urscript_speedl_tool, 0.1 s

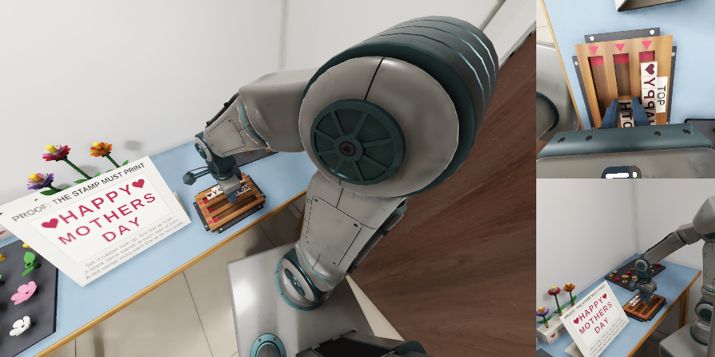R -123 498 318, 0 100 0, -56 0 83, 23. Camera 531, 0 79 62, 100 0 0

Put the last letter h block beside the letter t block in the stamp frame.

speedl(in_tool([0.001, 0.000, 0.000, 0.00, 0.00, 0.00]), a=5)
rq_move(179)
